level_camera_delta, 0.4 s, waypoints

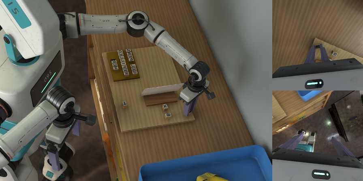R -142 1197 705, 0 100 0, -37 0 -93, 128. L 319 1467 1069, 0 100 0, -71 0 -71, 21. Base. Camera 1507, 5 78 62, 100 -7 0

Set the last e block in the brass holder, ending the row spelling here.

R500500500 L477466487500501500479 B500500500
